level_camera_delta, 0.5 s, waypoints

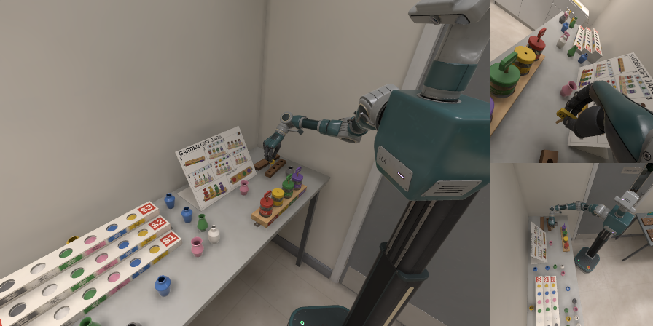R 158 628 1059, -7 100 -7, -74 -10 -67, 2, tips 14 39 124, 23 57 125, 6 56 125, -10 43 56, -22 42 51. Base. Camera 780, 2 53 85, 100 -3 0

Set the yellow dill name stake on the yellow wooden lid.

R505484426501433499498t501518493i498491496m499490495r500499500l500500500 B500500500
